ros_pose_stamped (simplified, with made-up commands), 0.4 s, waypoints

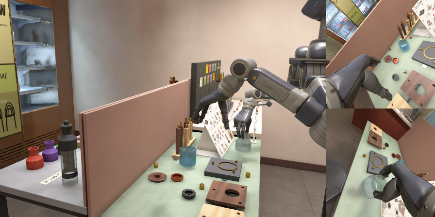R 330 -120 142, 0 0 -100, 35 94 0, 44, tips 15 18 124, 24 77 125, 6 77 125, -10 42 56, -22 42 51. L 420 340 313, 0 0 -100, -92 39 0, 96, tips 15 12 123, 21 -106 124, 4 -106 125, -13 -107 122, -28 -104 102. Base. Camera 263 1254 559, 35 -91 -21, -93 -36 1
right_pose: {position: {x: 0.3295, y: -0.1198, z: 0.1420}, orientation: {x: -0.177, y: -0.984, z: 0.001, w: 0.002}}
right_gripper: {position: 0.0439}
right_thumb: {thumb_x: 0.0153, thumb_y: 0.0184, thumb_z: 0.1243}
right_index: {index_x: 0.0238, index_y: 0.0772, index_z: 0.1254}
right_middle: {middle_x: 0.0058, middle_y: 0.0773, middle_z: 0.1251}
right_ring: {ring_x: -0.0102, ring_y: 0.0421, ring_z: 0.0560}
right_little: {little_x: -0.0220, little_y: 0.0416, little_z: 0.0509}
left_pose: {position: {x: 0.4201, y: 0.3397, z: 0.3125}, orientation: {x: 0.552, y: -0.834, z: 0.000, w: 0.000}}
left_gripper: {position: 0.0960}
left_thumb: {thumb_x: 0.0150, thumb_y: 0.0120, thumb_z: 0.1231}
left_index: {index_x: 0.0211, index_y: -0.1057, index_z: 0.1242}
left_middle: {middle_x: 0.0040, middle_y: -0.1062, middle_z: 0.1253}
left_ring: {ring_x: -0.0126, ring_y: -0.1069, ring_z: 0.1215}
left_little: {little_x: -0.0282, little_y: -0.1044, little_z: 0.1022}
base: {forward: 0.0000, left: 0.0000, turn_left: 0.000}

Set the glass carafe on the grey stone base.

right_pose: {position: {x: 0.3571, y: -0.0306, z: 0.1521}, orientation: {x: -0.255, y: -0.967, z: 0.001, w: 0.000}}
right_gripper: {position: 0.0288}
right_thumb: {thumb_x: 0.0163, thumb_y: 0.0357, thumb_z: 0.1213}
right_index: {index_x: 0.0227, index_y: 0.0682, index_z: 0.1242}
right_middle: {middle_x: 0.0057, middle_y: 0.0686, middle_z: 0.1233}
right_ring: {ring_x: -0.0106, ring_y: 0.0422, ring_z: 0.0558}
right_little: {little_x: -0.0216, little_y: 0.0417, little_z: 0.0506}
left_pose: {position: {x: 0.4200, y: 0.3399, z: 0.3125}, orientation: {x: 0.552, y: -0.834, z: 0.000, w: 0.000}}
base: {forward: -0.0001, left: 0.0000, turn_left: 0.000}
